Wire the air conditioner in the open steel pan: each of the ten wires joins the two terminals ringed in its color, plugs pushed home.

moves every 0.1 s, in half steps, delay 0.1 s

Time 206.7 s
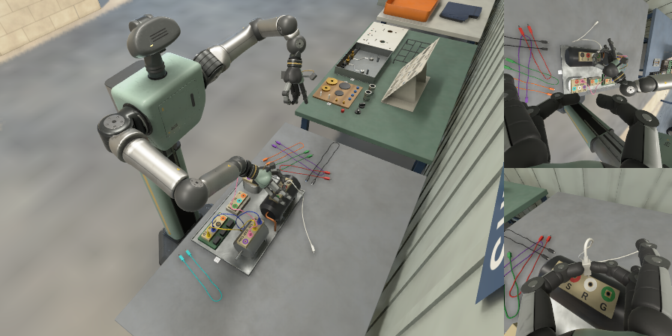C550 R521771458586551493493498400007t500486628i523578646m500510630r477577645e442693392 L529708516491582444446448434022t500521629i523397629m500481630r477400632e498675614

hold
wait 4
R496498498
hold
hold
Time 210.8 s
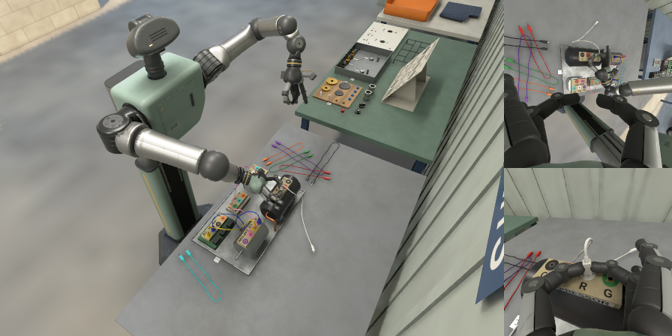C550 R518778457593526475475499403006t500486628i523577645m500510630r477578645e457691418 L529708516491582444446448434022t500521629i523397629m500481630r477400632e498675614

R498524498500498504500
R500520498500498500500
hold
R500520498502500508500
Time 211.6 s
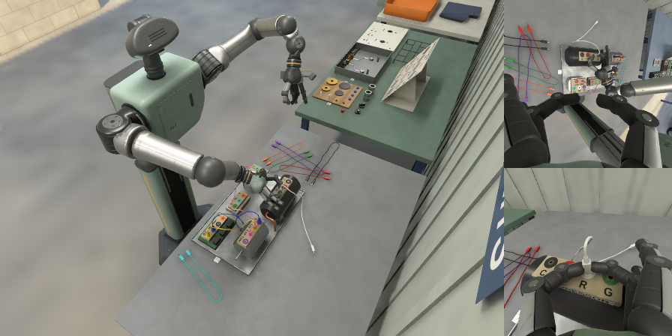C550 R518779457591532476475499403006t500486628i523577645m500510630r477578645e455693414 L529708516491582444446448434022t500521629i523397629m500481630r477400632e498675614

hold
R500516498502500500500
hold
hold
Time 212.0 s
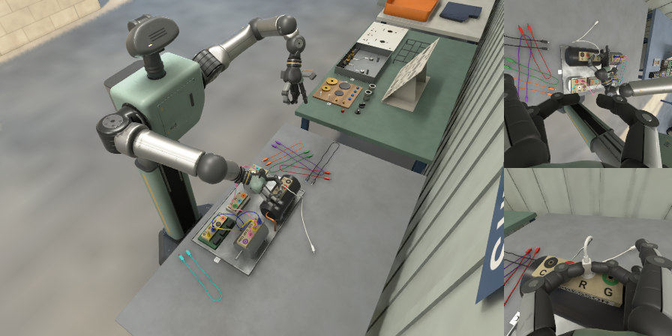C550 R518779457592530476475498403006t500486628i523577645m500510630r477578645e456692416 L529708516491582444446448434022t500521629i523397629m500481630r477400632e498675614

R500508498
R500502498t500517489m500473480
R500500498t500506497m500489495
Rt500499500m500499500
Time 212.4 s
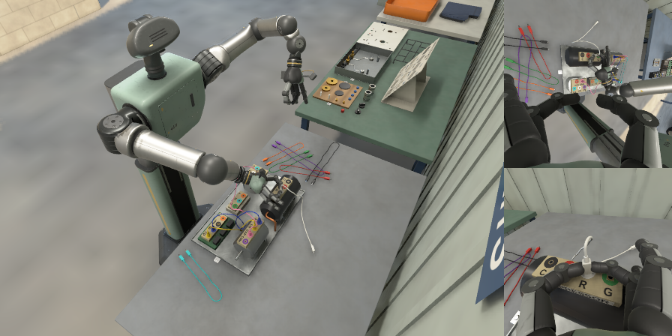C550 R518779457592531476475498403006t500486628i523577645m500510630r477578645e456692415 L529708516491582444446448434022t500521629i523397629m500481630r477400632e498675614

Rm500501500
Rt500499500
Rt500499500m500501500
Rt500497500m500502500
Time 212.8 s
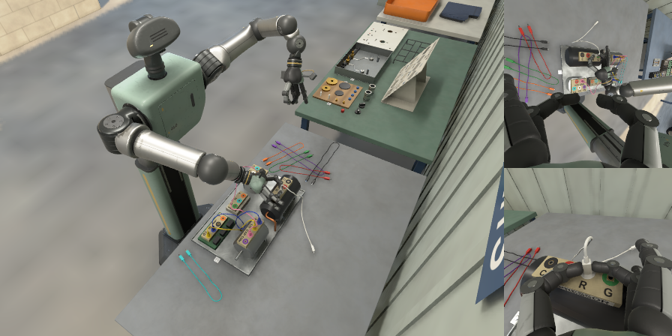C550 R518779457592531476475498403010t500484628i523577645m500512631r477578645e456692416 L529708516491582444446448434022t500521629i523397629m500481630r477400632e498675614

Rt500494500i500508496m500506500r500505497
Rt500494500i500514492m500507499r500513493
Rt500497501i500514492m500504500r500517490
R498496500t500500501i500513492m500501500r500521485 L496500496
R496480500t500500501i500510493m500501500r500517487 L499512478500494504500
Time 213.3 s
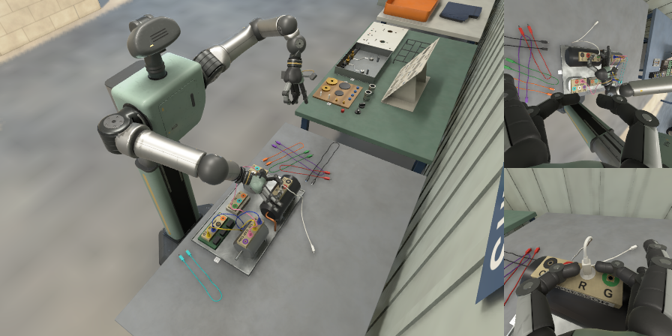C550 R518779457592531476475498403021t500479628i523588639m500518630r477589639e456692416 L529708516491582444446448434022t500521629i523397629m500481630r477400632e498675614

R490462501i500508494m500501500r500509492 L504526458500488508500
R476454503i500507495r500502498 L506540436503480512500
R462452506 L507550417503472514500
R447450513i500503498 L508560403501464520500
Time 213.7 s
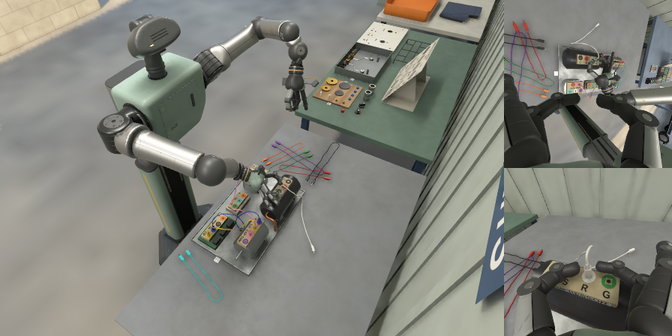C550 R515772458592531476475499403022t500479629i523601631m500519630r477603628e454689410 L531715505491582444458446428022t500521629i523397629m500481630r477400632e503669608

R439448514500500500500i500501499e484492471 L510562397501456524500
R439446514502494506500e478484459 L512564397501450526500
R442446509507488512500 L512562399501448526500
R445452491511486515500i500502498 L510560401502446528500
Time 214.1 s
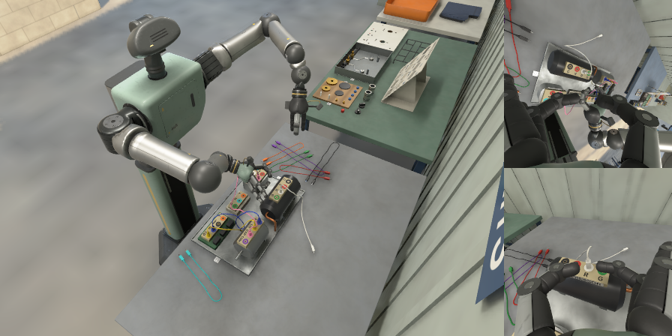C550 R504762460592533478477499403022t500479629i523602630m500519630r477603629e451687403 L534727486493582443488442419022t500521629i523397629m500481630r477401632e511663597

R450464471511484519500 L511556407502448528500
R460476462509486520500 L509548419501454526500
R470486464507488520500 L506540432501460522500
R476490465507490518500 L507536440501464520500
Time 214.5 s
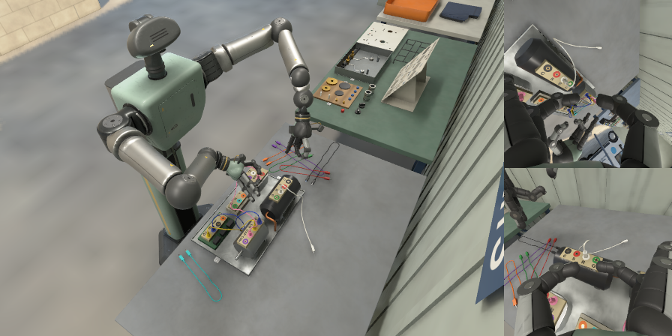C550 R494754456588546490487504401022t500479629i523601631m500519630r477603629e436682385 L537739466497582443530446421022t500521629i523397629m500481630r477401632e521661579

R478492457505490516500e364604440 L505532444501466518500
R479492453503490516500e402560466 L505532446501468518500
R479496449503492518500e436504474 L505532448501468518500
R474494435501490522500e428472468 L508538437503462520500
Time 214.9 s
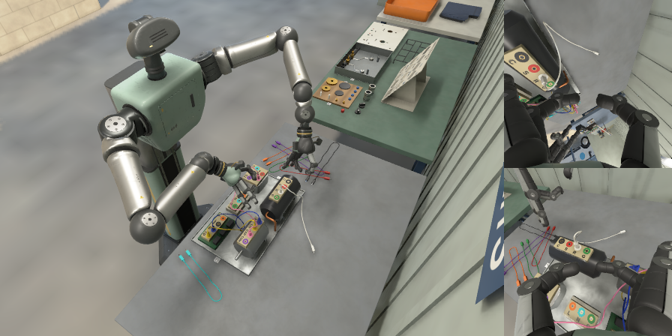C550 R489753446581559499495506400022t500479629i523601631m500519630r477603629e407700369 L539748452499582443559455434022t500521629i523397629m500481630r477401632e527665562

R463496410501488526500e394456462 L512550423503454524500
R452494391503490524500e368452466 L509554409502450528500
R449492383505496516500e357462478 L507554407504448528500
R449492381513500509500e343468493 L509552409504450528500
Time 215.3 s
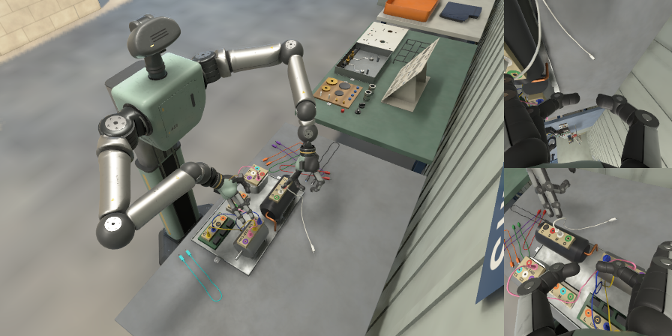C550 R482753429570571505500507400022t500479629i523601631m500519630r477603629e388693363 L542757437501583445583468454022t500521629i523397629m500481630r477401632e529671547

R449494381522500507500 L509554415501452526500
R449492383528500506500 L510560427501458522500
R451492385529498508500 L509564443501464520500
R453494386523500511500 L507580455501464520500
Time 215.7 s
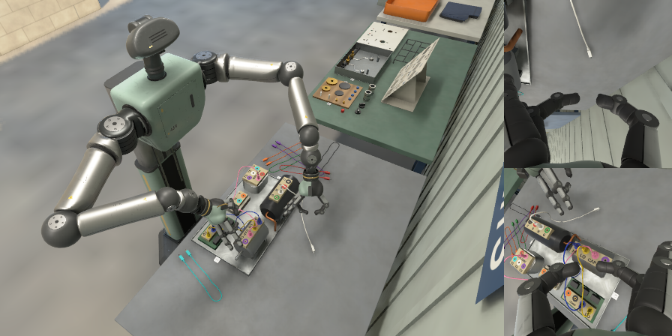C550 R470752400565574517499524403022t500479629i523601631m500519630r477603629e351686366 L545772417503585448599489488022t500521629i523397629m500481630r477401632e526685522

R454494388515506511500 L506596462501462520500
R456494400506510508500 L504598470501468518500
R461494414500510506500 L503586476501474514500
R470496436498510504500 L503564482500482508500
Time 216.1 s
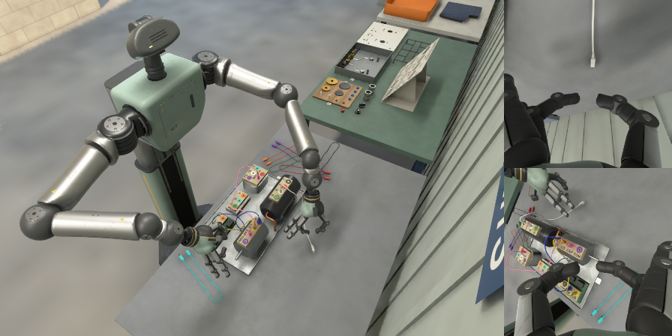C550 R462751379561576522493533406022t500479629i523601631m500519630r477603629e343684368 L546789409503586449599503511022t500521629i523397629m500481630r477401632e521697512

R477496451496510502500 L501552488500488504500
R486498473 L502528494
hold
L500498504498500500500
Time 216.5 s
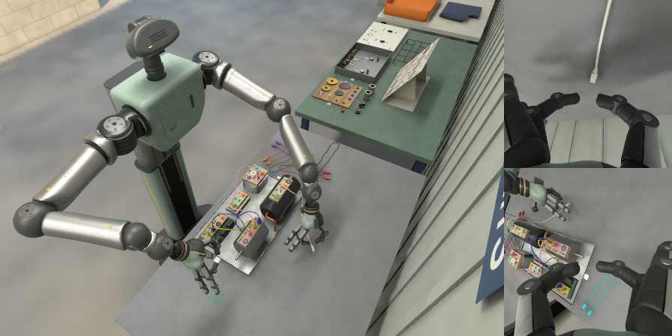C550 R456751367561577518487532406022t500479629i523601631m500519630r477603629e340683370 L546801405504587450598508521022t500521629i523397629m500481630r477401632e515705504

hold
hold
hold
hold
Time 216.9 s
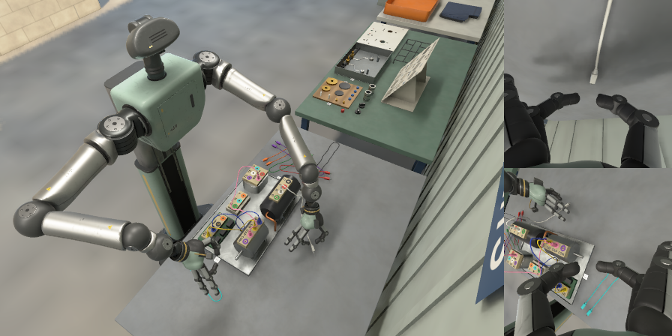C550 R456751367561578518487531406022t500479629i523601631m500519630r477603629e340683370 L547801405504586450598508521022t500521629i523397629m500481630r477401632e515706504

R502498504 L500496504
R502496506
hold
hold
L500506504500502500500
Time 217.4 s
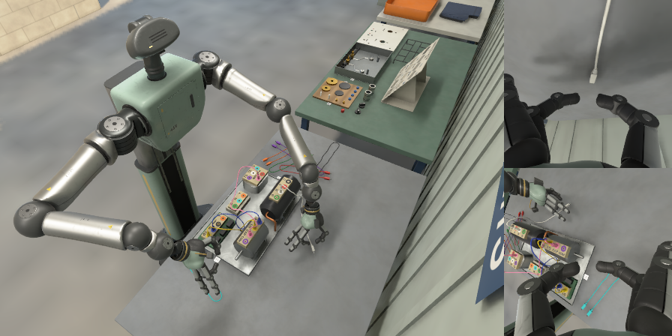C550 R457751368561578518487531406022t500479629i523601631m500519630r477603629e340683370 L547801406504586450598508521022t500521629i523397629m500481630r477401632e515706504

L502516506500504500500
L502524506500504500500
L502528506500504500500
L500528504
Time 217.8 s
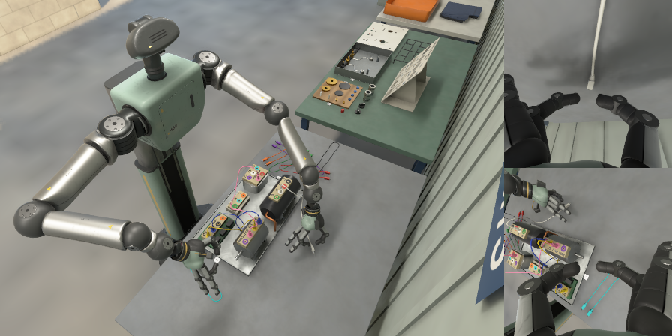C550 R457751368561578518487531406022t500479629i523601631m500519630r477603629e340683370 L548805406502586450598508518022t500521629i523397629m500481630r477401632e513708503

L500524504
L496522502
L498516504
L498512504
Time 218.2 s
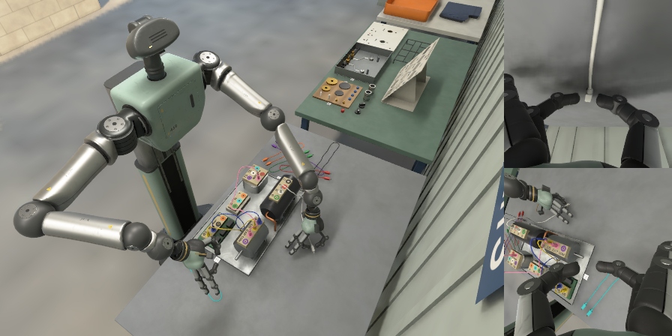C550 R457751368561578518487531406022t500479629i523601631m500519630r477603629e340683370 L548811406502586450598508517022t500521629i523397629m500481630r477401632e509712499

L498510504
hold
R500500502
Lt500498501m500503500r500497497
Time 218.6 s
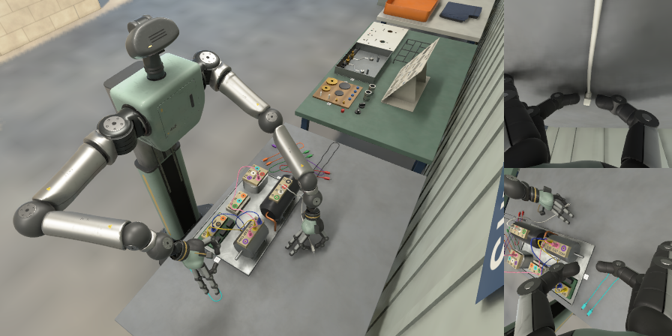C550 R457751368561578518487531406022t500479629i523601631m500519630r477603629e340683370 L548812406502586450598507518021t500520628i523397628m500481630r477401632e507713497

Lt500497501m500505500
hold
Lt500497501m500505500
Lm500505500
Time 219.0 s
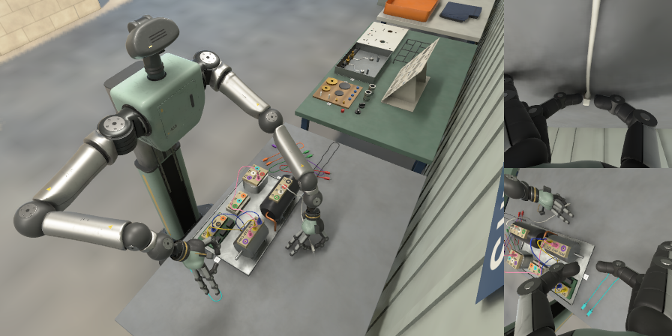C550 R457751368561578518487531406022t500479629i523601631m500519630r477603629e340683370 L548812406503586450598507518014t500517627i523397628m500485630r477401633e507713497

Lt500498501m500505500
Lt500498501m500505500
Lt500497501m500505500
Lt500501501i500501501m500501499
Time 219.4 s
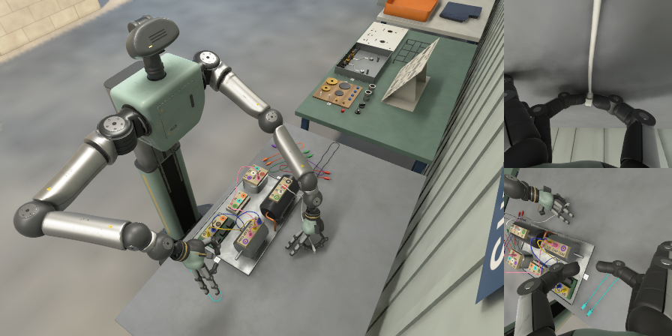C550 R457751368561578518487531406022t500479629i523601631m500519630r477603629e340683370 L548812406502586450598507518008t500515628i523397628m500490631r477401633e507713497

Lt500499500i500504503m500504497r500498498
L494506504i500506505r500502501
Lt500498500i500506505m500505497r500504503
Li500506505m500505498r500504503
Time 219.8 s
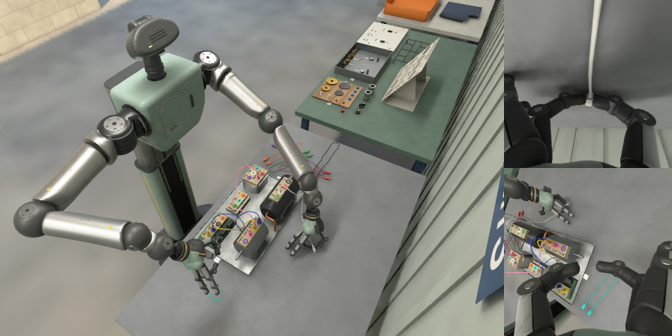C550 R457751368561578518487531406022t500479629i523601631m500519630r477603629e340683370 L548812406502586450598508517006t500515627i523398629m500491630r477406636e507713497

Li500506505
Li500506505r500500499
Lt500498500r500499499
hold
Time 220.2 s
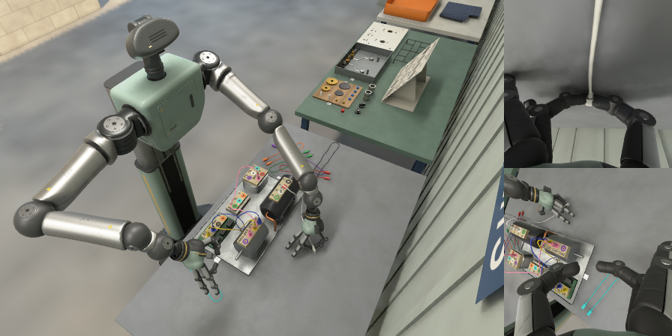C550 R457751368561578518487531406022t500479629i523601631m500519630r477603629e340683370 L548812406502586450598508517006t500515627i523399630m500491630r477412640e507713497

L496494504t500494498i500506505m500510494r500496497
L496476504t500490496m500516490
L498448506500498502500t500487493i500506505m500520486r500497498
L497422510502494506500t500489494i500506505m500518488r500498499e542444530
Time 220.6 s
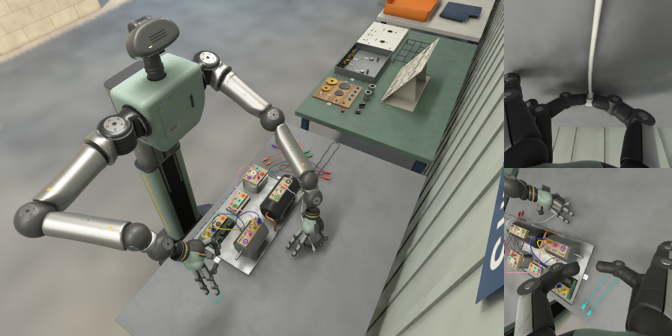C550 R457751367561578518487531406022t500479629i523601631m500519630r477603629e340683370 L548809406502587450598508518005t500514628i523403634m500492630r477412641e509712499

L491400515505486516500t500492496i500507505m500513492r500499499e540434528
L485384523507476526500t500495498i500507504m500510495e538430528
L482380527508470534500t500493497i500507504m500512493
L480380531510466537500t500492496i500507504m500514491r500503502
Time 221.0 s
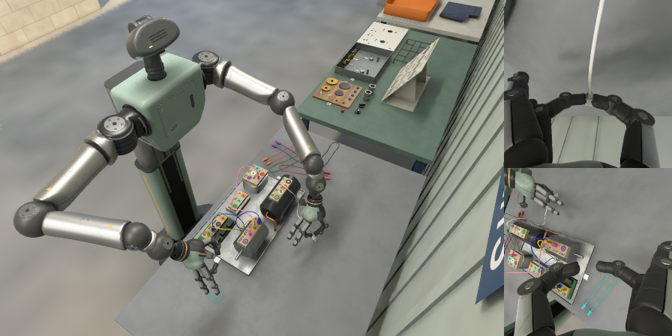C550 R457751368561578518487531406022t500479629i523601631m500519630r477603629e340683370 L545784410494588453591524534005t500514628i523412640m500492631r477411640e520695509

L476392537512464539500t500490495i500507504m500516490r500505503
L470408544510466539500t500489494i500507504m500518488
L461428556510466539500t500488493m500520486r500502501
L454442571513464543500i500504502m500521485r500501500
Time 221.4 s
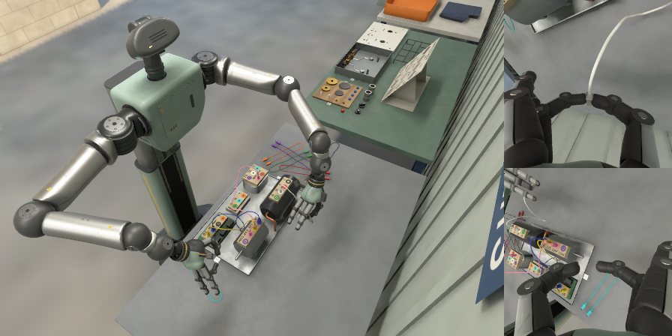C550 R457751367561578518487531406022t500479629i523601631m500519630r477603629e340683370 L540766417483588456573541554004t500514628i523419644m500491631r477416643e524689516

L447456581513460545500r500501500
L441472586513458547500r500502501
L441486586513460547500r500504502e511528586
L441492586513460547500
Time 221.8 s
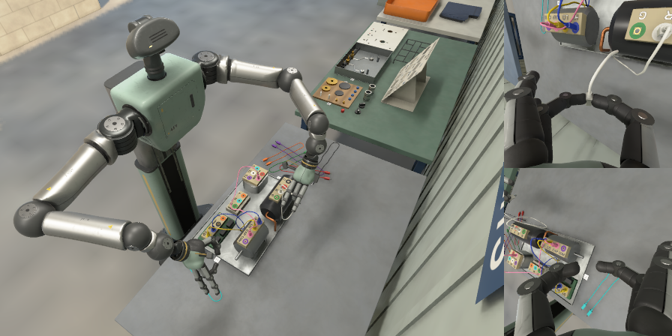C550 R457751368561578518487531406022t500479629i523601631m500519630r477603629e340683370 L526758436466583456533555577004t500514628i523421645m500492631r477418643e529692539

L439496588513460547500
L439498588513460547500
L441498588513460545500
L441498590513460545500
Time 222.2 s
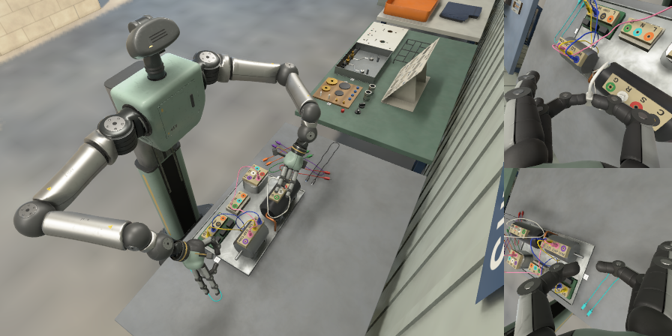C550 R457751368561578518487531406022t500479629i523601631m500519630r477603629e340683370 L515757452455575451495552585004t500514628i523421645m500492631r477420645e527699556

L437500592513460545500
L435502594513460545500e455506621
L435504594511462543500
L437506594510464541500
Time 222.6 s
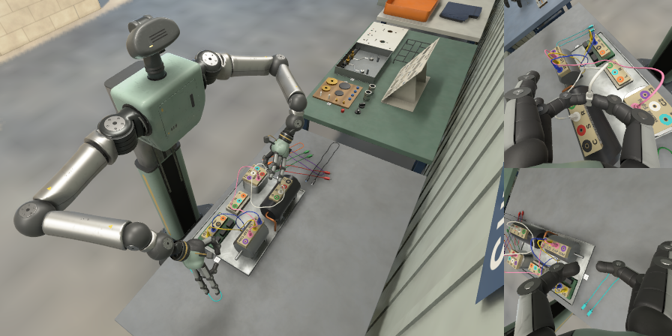C550 R457751368561578518487531406022t500479629i523601631m500519630r477603629e340683370 L501757471448563443454536581004t500514628i523421645m500492631r477420645e519703582

L441514590508468538500t500489493i500501500m500519488r500502500
L448528577508474532500m500518489
L457544561507478526500t500491494i500501500m500516490r500502501
L467562546505480522500t500494497i500502501m500510495r500502501
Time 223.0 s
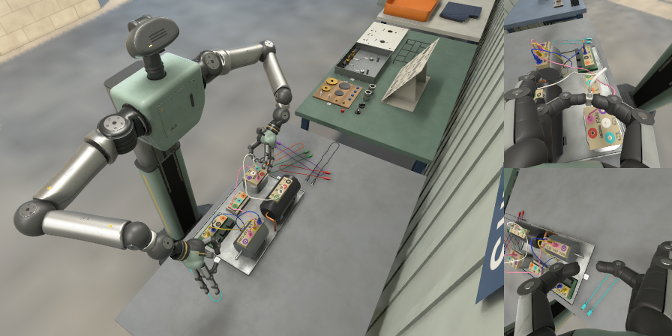C550 R457751368561578518487531406022t500479629i523601631m500519630r477603629e340683370 L489762488447553434430516570004t500514628i523423645m500492631r477422645e506697604

L478572531503486516500i500501500r500501501
L487576519503492510500
L494566506502496504500i500499500
L498552502
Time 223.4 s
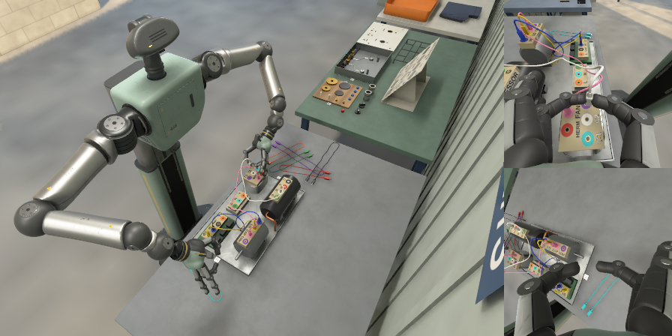C550 R457751368560578518487531406022t500479629i523601631m500519630r477603629e340683370 L485777494447549431423507563005t500514628i523424646m500491631r477423646e503699607

L498530502i500499500m500512493r500499499
L498512502500500500500
hold
hold
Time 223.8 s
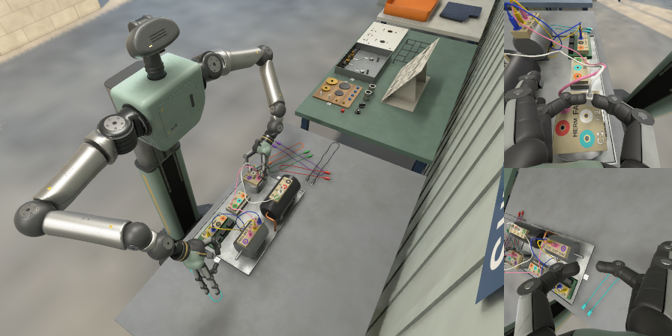C550 R457751368561578518487531406022t500479629i523601631m500519630r477603629e340683370 L485783494448549430422506563005t500514628i523423646m500492631r477422645e503704605

hold
hold
hold
L498500500
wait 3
L504502506500500502500t500491495i500499499m500516490r500499500
L511504509t500489494m500518488
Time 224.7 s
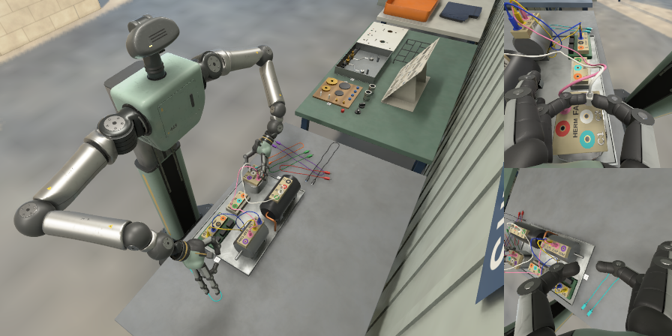C550 R457751368561578518487531406022t500479629i523601631m500519630r477603629e340683370 L485783494447549430423506563005t500514628i523423646m500492631r477422645e503704605

L513504509500500504500
L511506509r500501500
L506510508500500502500
L504516506
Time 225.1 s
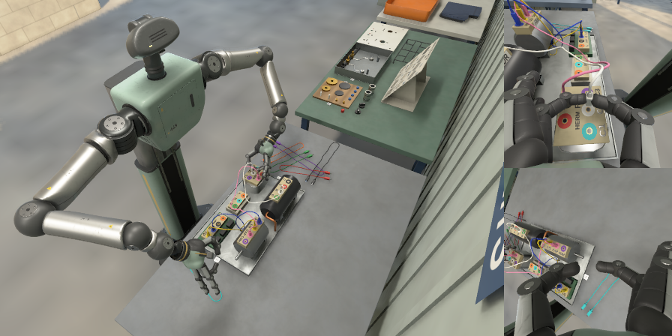C550 R457751368561578518487531406022t500479629i523601631m500519630r477603629e340683370 L488785496446548431422504563004t500514628i523422645m500492631r477422645e503704604

L500514502
L500510502
L498508502
L498510502
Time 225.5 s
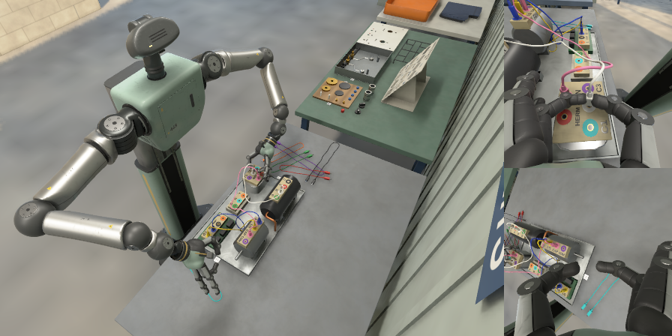C550 R457751368561578518487531406022t500479629i523601631m500519630r477603629e340683370 L488788496446548431422504563004t500514628i523422645m500492631r477422645e503706604

L498514502t500488493m500520486
L498518502t500486491m500523483
L498516500t500484490m500526480
Lt500482488m500528477
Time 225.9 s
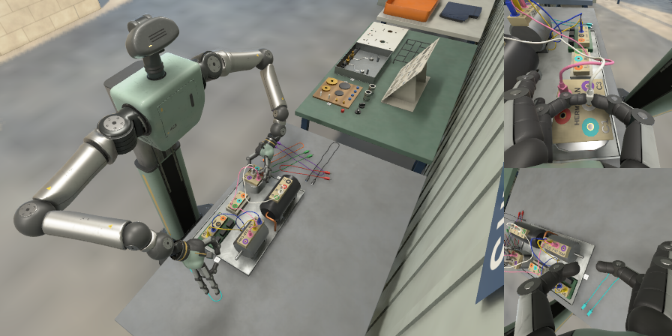C550 R457751368561578517487531406022t500479629i523601631m500519630r477603629e341683370 L488790496446548431422504563004t500514628i523422645m500492631r477422645e504707603

Lt500480485m500531473
Lt500478484m500533470
Lt500478483
Lt500479485i500501501m500531473
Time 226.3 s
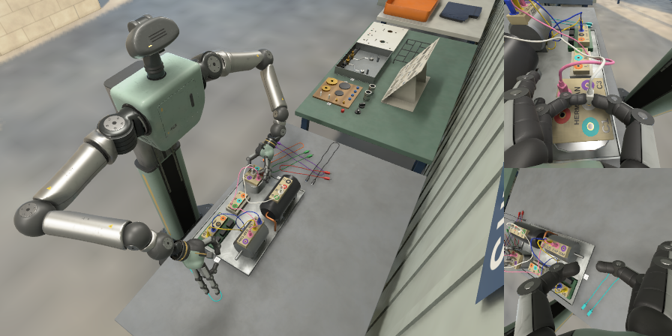C550 R457751368561578518487531406022t500479629i523601631m500519630r477603629e341683370 L488790496446548431422504563004t500514629i523422645m500492631r477422645e504707603

L498498502t500481486m500528476
L498496502t500483488m500527479
L494496504t500484489m500525481
L490498507t500487492i500502501m500521486r500502501
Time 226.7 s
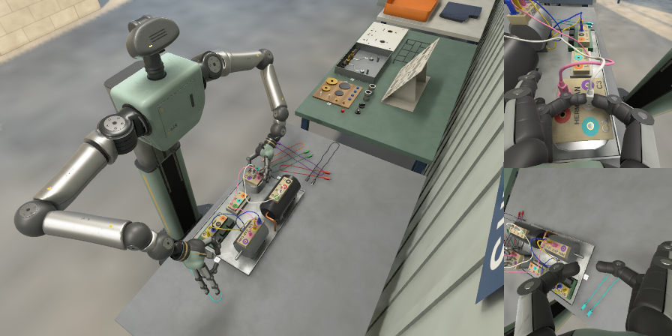C550 R457751368560578518487531406022t500479629i523601631m500519630r477603629e340683370 L488790496446548431422504563004t500514629i523423645m500492631r477422645e503707603

Lt500491494i500504501m500516490r500505502
L492498504500500502500t500492495i500503501m500515491r500503502
Lt500490494i500501500m500517489r500501500
Lt500489493i500498499m500519487r500498499
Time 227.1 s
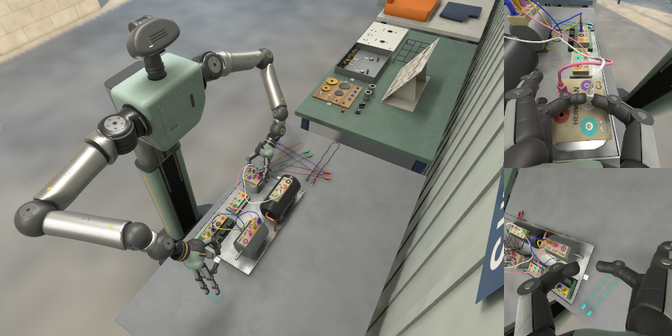C550 R457751368560578518487531406022t500479629i523601631m500519630r477603629e340683370 L488790496446548430422504563005t500513629i523426647m500491631r477425646e503707604

Lt500485490i500496498m500525481r500496499
L498500500t500479483m500533469r500496499
L500504498r500498499
L500508500t500478483i500499500m500534468
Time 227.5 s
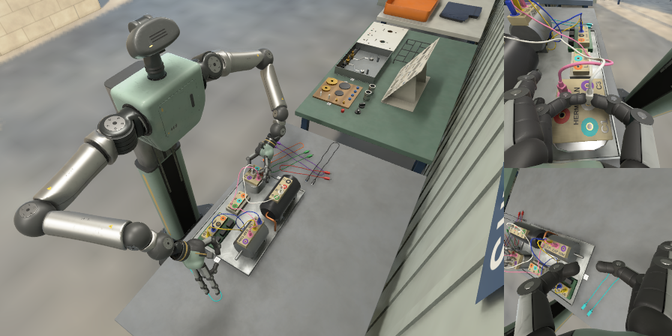C550 R457751368561578517487531406022t500479629i523601631m500519630r477603629e340683370 L488790496446547430422504563004t500513629i523422645m500491631r477422645e503707603

L500514500r500501500e507504490
L500518502e506504492
L500520502
L500522502
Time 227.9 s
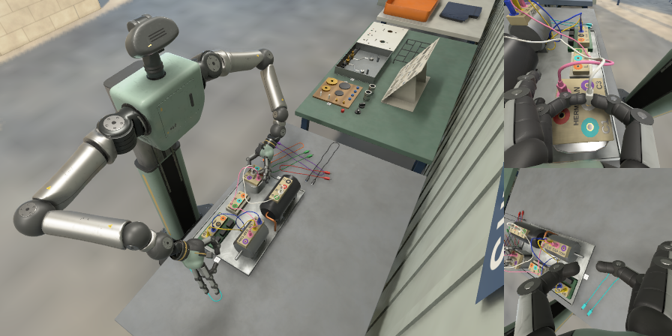C550 R457751368561578517487531406022t500479629i523601631m500519630r477603629e341683370 L488790496446547430422504563004t500513629i523422645m500491631r477422645e504707602

L500520500
hold
hold
hold
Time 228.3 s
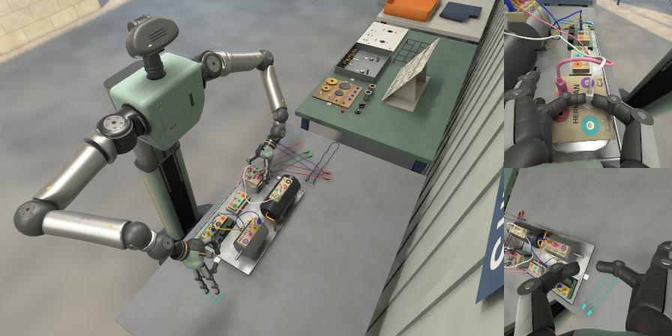C550 R457751368561578517487531406022t500479629i523601631m500519630r477603629e341683370 L488792496446547430422504563004t500513629i523422645m500491631r477422645e504708602

hold
L500518500
L500522500
L500524500
hold
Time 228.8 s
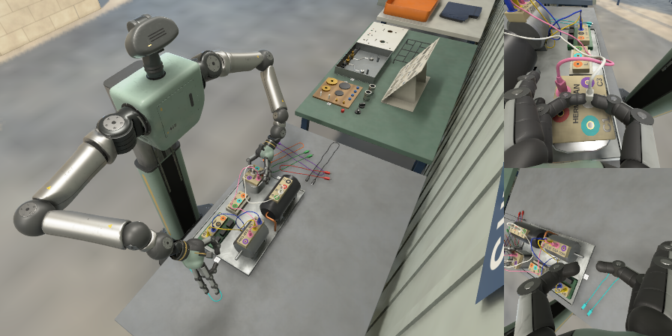C550 R457751368561578517487531406022t500479629i523601631m500519630r477603629e341683370 L488792496446547430422504563004t500513628i523422645m500491631r477422645e504708602

hold
L500510500
L500500500t500483488m500528478
Lt500494496m500511494
L498500500t500500499m500501500
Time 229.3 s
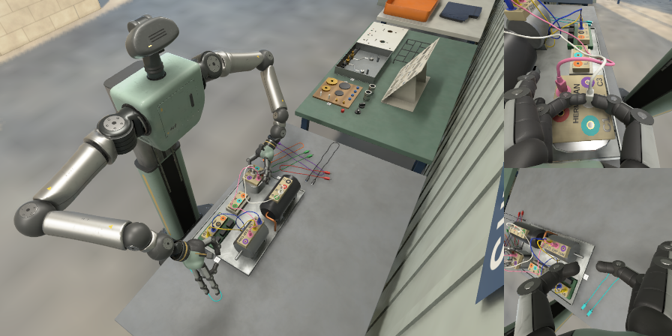C550 R457751368560578518487531406022t500479629i523601631m500519630r477603629e341683369 L488792496446548431422503563004t500513629i523422645m500492631r477422645e504708602

Lt500501500m500499500
L498500500
Lt500501500m500499500
Lt500503500m500498500
Lt500506500i500492496m500493499r500492496
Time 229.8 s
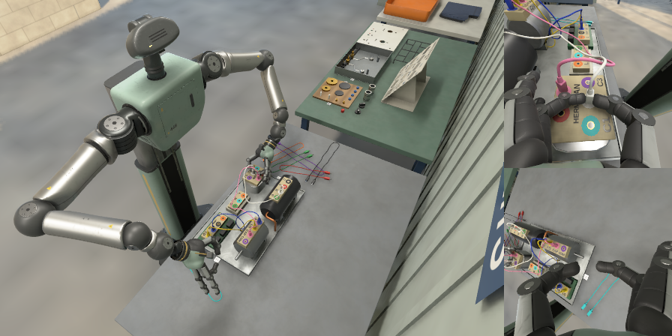C550 R457751368561578517487531406022t500479629i523601631m500519630r477603629e340683370 L488792496446548430422504563008t500515628i523422645m500490631r477422645e504708602

Lt500506500i500485491m500493499r500484491
Lt500503500i500481488m500495499r500483490
L498494502t500499500i500485490m500499500r500484489
L498470500i500489492
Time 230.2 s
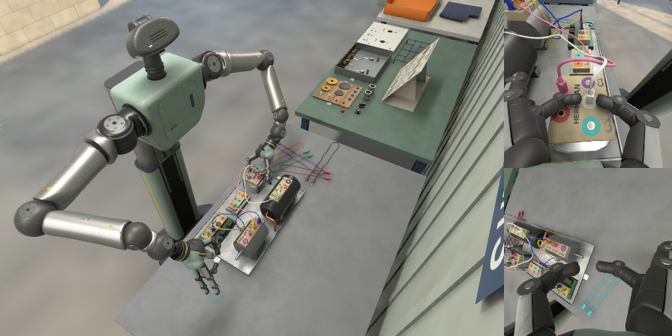C550 R457751368561578518487531406022t500479629i523601631m500519630r477603629e340683370 L488792496446548430422504563019t500520628i523406636m500483630r477407637e504708602

L498450498i500494495r500493494
L496462498r500496497
L496484500i500498498
Lr500499499
